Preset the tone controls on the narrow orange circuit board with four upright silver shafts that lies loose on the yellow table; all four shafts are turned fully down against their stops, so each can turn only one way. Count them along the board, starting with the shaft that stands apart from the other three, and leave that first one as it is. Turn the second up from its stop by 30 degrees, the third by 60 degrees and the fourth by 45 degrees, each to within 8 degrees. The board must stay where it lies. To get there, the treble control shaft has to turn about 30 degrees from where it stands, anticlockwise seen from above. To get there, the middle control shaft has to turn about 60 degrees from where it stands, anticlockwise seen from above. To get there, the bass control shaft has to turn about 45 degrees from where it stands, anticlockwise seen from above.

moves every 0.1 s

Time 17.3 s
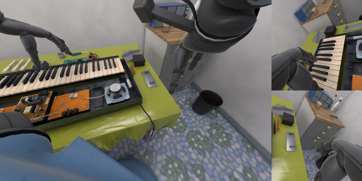C550 R532545301500600500545500590096t517487622i529606624m506607625r482607621e596498254 L422549331500600500455500410096t517513622i529394623m506393625r482393621e366552273

R500499499 L500498499
Lm500502500
Lm500519499r501511502
R501499498 L501499498m500544486r504542495
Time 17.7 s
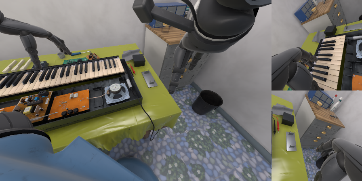C550 R532545301500600500545500590096t517487622i529606624m506607625r482607621e595498254 L422549331500600500455500410096t517513622i529394623m506404624r483399622e366552273

Li500501500m500556464r505564468
Lm500544457r504554450
Lm500520467r501527455
hold
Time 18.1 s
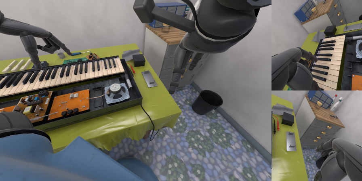C550 R532545301500600500545500590096t517487622i529606624m506607625r482607621e596498254 L422549331500600500455500410071t517513622i529395624m506455583r487461578e366552273

Lm500502493r500501492
Li500501501m500501496r500499495
L500499506500499500500t500494502i499511502m500500497
L499501516500496500500t500489502i498517502
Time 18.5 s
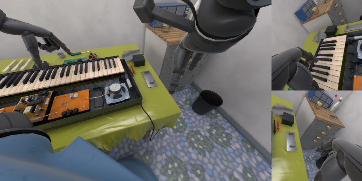C550 R532545301500600500545500590096t517487622i529606624m506607625r482607621e596498254 L422549334500600500457500410065t517511623i528401625m506456575r487460568e366552273

L498504528500495500500t500488501
L498507539501495500500t500489500i499510499
L497508544501495501500t500490499i499509499
L497509545501495501500t500488500i499510500
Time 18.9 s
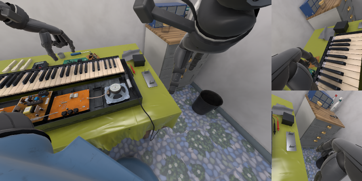C550 R532545301500600500545500590096t517487622i529606624m506607625r482607621e596498254 L420553351500600500464500407043t517496623i527417625m506456575r487460567e368547279

L497509545501495500500t500487500i499512500
L497510545501494500500t500487500i499512500
L497510545501494500500t500490500i499512500
L497511545501495500500t500492500i499512500
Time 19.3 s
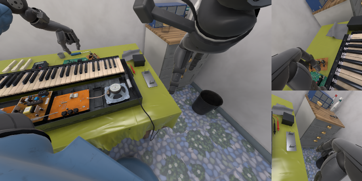C550 R532545301500600500545500590096t517487622i529606624m506607625r482607621e596498254 L418558372500600499472499404022t517482623i526431625m506456575r487460567e371542288

L497512544501495500500t500493500i499511500
L497513544501495500500t500491500i500506500
L497514544501495500500t500490500i500503500
L498515543501494500500t500500499i500503499r500500499
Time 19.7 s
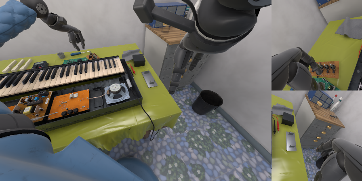C550 R532545301500600500545500590096t517487622i529606624m506607625r482607621e596498253 L417564389500600499478499402010t517474624i525439625m506456575r487460567e378535299

L498517542502494501500t500498499i499506498m500500498r500500498
L498518542502495500500t500498500i500501500m500500499r500500499
L498516535501496500500t500497501i500498501
L499512524t500497501i500497501m500500501r500500501
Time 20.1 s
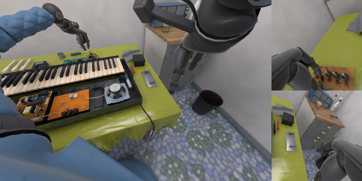C550 R532545301500600500545500590096t517487622i529606624m506607625r482607621e596498253 L416573409500600499486499401006t517471624i525441625m506456574r487460566e387531310

L499506513t499500500i500499500
R500498498 Lt500496499i500504499m500500499r500500499
Lt500497500i500499500m500500501r500499500
Li500499500r500500501
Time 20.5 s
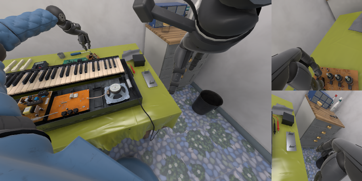C550 R532545301500600500545500590096t517487622i529606624m506607625r482607621e596498253 L415575411500600500486500401003t517468623i525441625m506456575r487460566e390531312

Lm500500501r500500501
hold
hold
L501496497
hold
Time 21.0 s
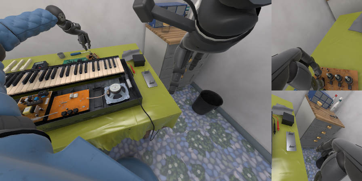C550 R532545301500600500545500590096t517487622i529606624m506607625r482607621e596498253 L415574411500600500486500401003t517467624i525440625m506456575r487460567e390531312

hold
hold
L505505507e512496510
L508512515500499500500e521493516
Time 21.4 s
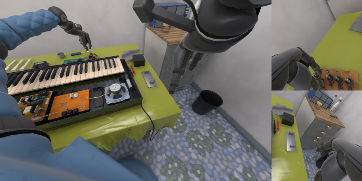C550 R532545301500600500545500590096t517487622i529606624m506607625r482607621e596498253 L417576414500600500487500401003t517467624i525440625m506456575r487460567e392530313

L507515514e520497515
L504517508e514502511
L502517503e509502506
L501516499e505503504
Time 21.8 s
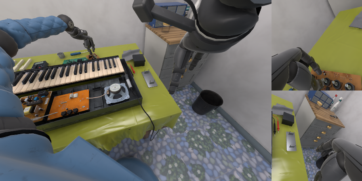C550 R532544301500600500545500590096t517487622i529606624m506607625r482607621e595498253 L418584417500600500487500401003t517467624i525440625m506456575r487460567e397529317

L501512498e504503503
L500508498e505501504
L500503498
hold
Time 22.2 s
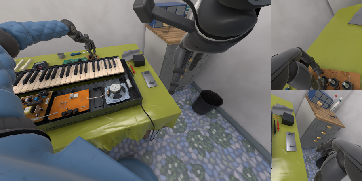C550 R532545301500600500545500590096t517487622i529606624m506607625r482607621e595498253 L418588417500600500487500401003t517467624i525440625m506456575r487460567e397530318

hold
L501498498
Lt500497500i500502500
Lt500494500i500504500
Li500505500
Lt500495500i500505500
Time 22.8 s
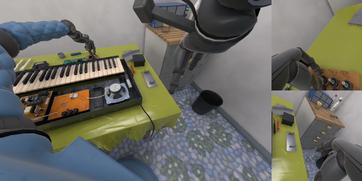C550 R532545301500600500545500590096t517487622i529606624m506607625r482607621e596498253 L418589417500600500487500401000t517464624i524442625m506456575r487460567e397530318

Lt500494500i500505500
Lt500497499i500503499m500500499
Lt501494498i500505498m500500497r500500497
hold
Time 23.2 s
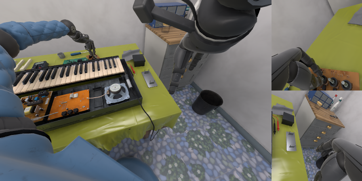C550 R532545301500600500545500590096t517487622i529606624m506607625r482607621e595498253 L418588417500600500487500401000t517462624i524444625m506456574r487460566e397530318

Lt501492498i499508498m500500497r500500497
Lm500500497r500500497
Lm500500497r500500497
hold
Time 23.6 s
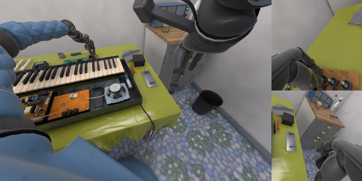C550 R532545301500600500545500590096t517487622i529606624m506607625r482607621e595498253 L418588417500600500487500401000t516461624i524445626m506456570r487460562e397530318

Lm500500497r500499498
L500499498500497500500
L500499498500494500500
L501499498500490500500
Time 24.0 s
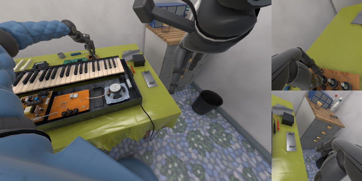C550 R532545301500600500545500590096t517487622i529606624m506607625r482607621e595498253 L418589417500600500494500400000t516461624i524445626m506456567r487459560e397529318

L500499498500487500500
L500499498500485500500
L500499498500484501500
L500499498500483501500
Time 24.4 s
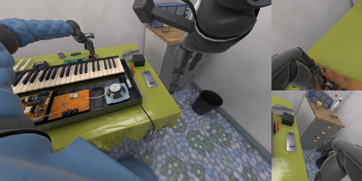C550 R532545301500600500545500590096t517487622i529606624m506607625r482607621e595498253 L418589417500600500517500402000t515461624i524446626m506456567r487459560e399527318

L501499497501483500500
L500499497501483500500t503492498r500500499
L500499498500483500500
L501499498499483500500
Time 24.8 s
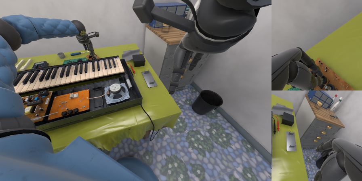C550 R532545301500600500545500590096t517487622i529606624m506607625r482607621e595498253 L418589417500600500542500409000t515461624i524446625m506456567r487459560e402525320

L501499497500483500500
L500499497500483501500
L501499498500484501500
L501499498500490500500t504493498
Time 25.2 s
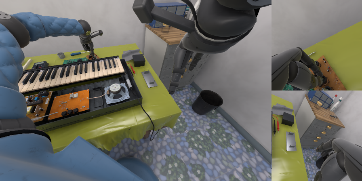C550 R532545301500600500545500590096t517487622i529606624m506607625r482607621e595498253 L418589417500600500563501422000t515461624i524446626m506456567r487459559e408523323

hold
hold
hold
L501499498499503500500t502496499i500504499
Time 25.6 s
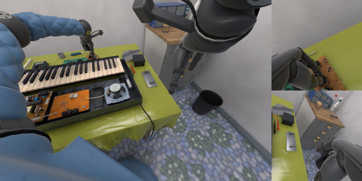C550 R532545301500600500545500590096t517487622i529606624m506607625r482607621e595498253 L418589416500600500564500423000t516461624i524446626m506456567r487459559e409523323

L501499499499505500500t499500500i500501500
L501497499t500501500i500499500
L501496498t500502500i500499500
L501492498t501502500i500498500
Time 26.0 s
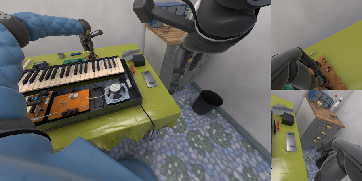C550 R532545301500600500545500590096t517487622i529606624m506607625r482607621e595498253 L418588416500600499561499421000t515463624i524444626m506456567r487459559e408523323

L500488498t500503500i500497500
L500484498t501506499i501494499m500500503r500501503
L500482498500502500500t501504499i500496499m500500505r500501505
L501484499500507500500i500498499m500500506r500501505
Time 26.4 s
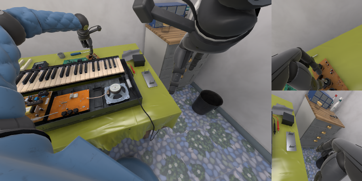C550 R532545301500600500545500590096t517487622i529606624m506607625r482607621e595498253 L418582416500600499559500419003t516467623i525439625m506456571r487460563e407521322

L501489498500512500500r500500504
L500491497500515500500m500500503
L500490496500515500500r500500502
L500491495500515500500
